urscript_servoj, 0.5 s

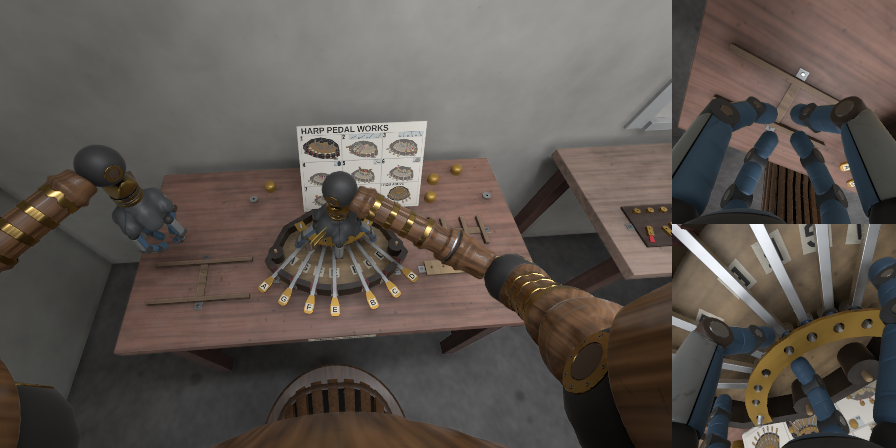R joints 42 38 -92 107 36 -98 59, 561 -39 94, 7 2 -100, 100 2 7, 33, tips 0 -27 178, 116 0 177, 0 26 178, -116 0 177. L joints 80 65 -100 114 -117 92 19, 552 423 197, 0 0 -100, 96 -29 0, 27, tips 0 23 179, 23 0 179, 0 -23 178, -24 0 179. Torso joints 524. Base. Head -4 58. Camera 105 -3 933, 52 -4 -85, -8 -100 0
servoj([0.7285, 0.6594, -1.6118, 1.8595, 0.6221, -1.7164, 1.0211]) # right
rq_move(212) # right
set_thumb([0.000, -0.027, 0.178]) # right
set_index([0.116, 0.000, 0.177]) # right
set_middle([0.000, 0.026, 0.178]) # right
set_ring([-0.116, 0.000, 0.177]) # right
servoj([1.3969, 1.1397, -1.7396, 1.9884, -2.0343, 1.5991, 0.3251]) # left
rq_move(220) # left
set_thumb([0.000, 0.023, 0.179]) # left
set_index([0.023, 0.000, 0.179]) # left
set_middle([0.000, -0.023, 0.178]) # left
set_ring([-0.024, 0.000, 0.179]) # left
set_torso([0.524])
set_base([0.000, 0.000, 0.0000])
set_head([-0.0765, 1.0134])

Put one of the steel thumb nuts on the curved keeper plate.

servoj([0.7568, 0.6814, -1.6087, 1.9063, 0.6511, -1.7495, 1.0240]) # right
rq_move(207) # right
set_thumb([0.000, -0.028, 0.179]) # right
set_index([0.144, 0.000, 0.160]) # right
set_middle([0.000, 0.029, 0.179]) # right
set_ring([-0.144, 0.000, 0.159]) # right
servoj([1.3296, 1.1208, -1.7281, 1.9310, -2.0472, 1.5910, 0.3577]) # left
rq_move(199) # left
set_thumb([0.000, 0.031, 0.179]) # left
set_index([0.031, 0.000, 0.179]) # left
set_middle([0.000, -0.031, 0.178]) # left
set_ring([-0.031, 0.000, 0.179]) # left
set_base([0.000, 0.000, 0.0003])
